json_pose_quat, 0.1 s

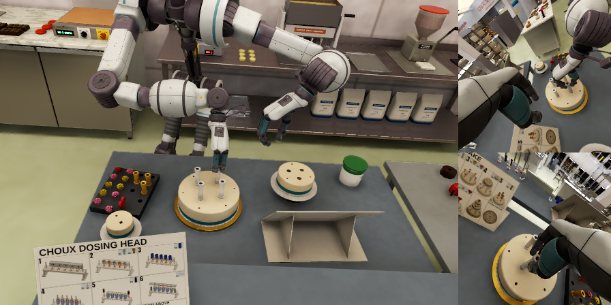R 483 380 180, 0 0 -100, 94 34 0, 17, tips 22 39 153, 30 74 154, 5 78 154. L 492 562 374, 0 0 -100, -71 71 0, 28, tips 21 -34 153, 30 -82 155, 6 -82 155. Base. Camera 1443 704 1021, -76 -23 -61, -35 93 8
{"right": {"position": [0.483, 0.380, 0.180], "rotation": [0.000, 0.576, 0.817, 0.000], "gripper": 0.017, "thumb": [0.022, 0.039, 0.153], "index": [0.030, 0.074, 0.154], "middle": [0.005, 0.078, 0.154]}, "left": {"position": [0.492, 0.562, 0.374], "rotation": [0.001, 0.382, -0.924, 0.000], "gripper": 0.028, "thumb": [0.021, -0.034, 0.153], "index": [0.030, -0.082, 0.155], "middle": [0.006, -0.082, 0.155]}, "base": [0.000, 0.000, 0.000]}

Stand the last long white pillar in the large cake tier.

{"right": {"position": [0.482, 0.380, 0.190], "gripper": 0.029, "thumb": [0.022, 0.033, 0.153], "index": [0.030, 0.082, 0.154], "middle": [0.005, 0.083, 0.154]}, "left": {"thumb": [0.021, -0.033, 0.153], "middle": [0.006, -0.083, 0.154]}}
